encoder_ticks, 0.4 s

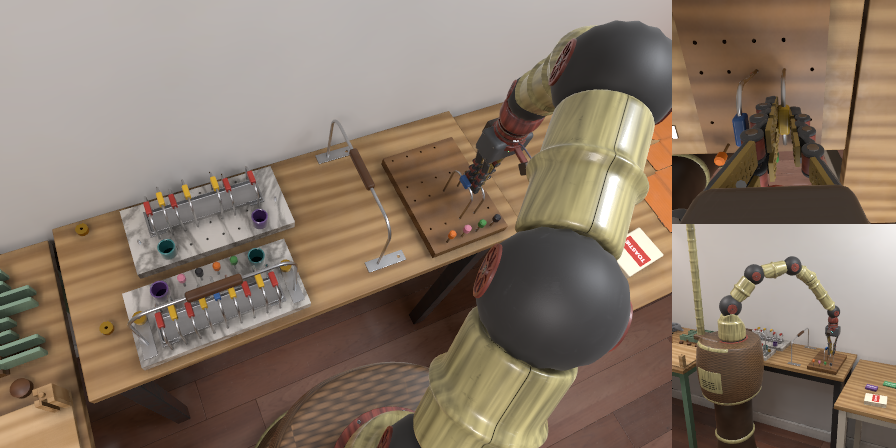R joints 41 40 31 72 -1 36 -47, 529 -430 88, 0 -1 -100, 12 -99 1, 11. Torso joints 412. Base. Camera 85 142 1005, 40 -22 -89, -30 -95 10
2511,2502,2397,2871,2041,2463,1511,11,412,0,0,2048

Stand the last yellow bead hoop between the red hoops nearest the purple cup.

2512,2465,2386,2888,2049,2498,1496,0,412,0,0,2048
